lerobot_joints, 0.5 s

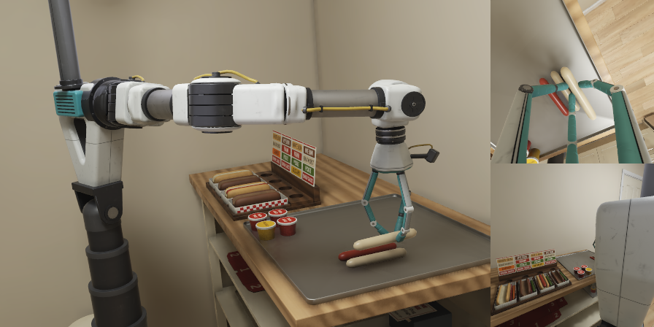R joints 79 103 -85 68 -85 84 -36, 286 -767 81, 0 0 -100, -100 -1 0, 20, tips 0 -15 198, 18 10 199, -13 7 198. Torso joints 387. Base. Camera -625 -1296 504, 67 71 -23, 71 -70 -10
{"j1.pos": 79.0, "j2.pos": 102.7, "j3.pos": -85.3, "j4.pos": 67.8, "j5.pos": -84.9, "j6.pos": 84.0, "j7.pos": -35.6, "grip.pos": 12, "thumb_x.pos": 0.0, "thumb_y.pos": -15.0, "thumb_z.pos": 198.0, "index_x.pos": 17.6, "index_y.pos": 10.3, "index_z.pos": 199.4, "middle_x.pos": -12.6, "middle_y.pos": 6.6, "middle_z.pos": 198.0, "t1.pos": 386.9, "forward.pos": 0.0, "left.pos": 0.0, "turn_left.pos": 0.0}

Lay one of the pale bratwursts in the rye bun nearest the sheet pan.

{"j1.pos": 79.0, "j2.pos": 102.7, "j3.pos": -84.2, "j4.pos": 67.8, "j5.pos": -85.4, "j6.pos": 85.1, "j7.pos": -35.6, "grip.pos": 3, "thumb_x.pos": 0.0, "thumb_y.pos": -11.3, "thumb_z.pos": 196.6, "index_x.pos": 5.7, "index_y.pos": 3.3, "index_z.pos": 196.4, "middle_x.pos": -5.6, "middle_y.pos": 2.6, "middle_z.pos": 196.0, "t1.pos": 386.9, "forward.pos": 0.0, "left.pos": 0.0, "turn_left.pos": 0.0}
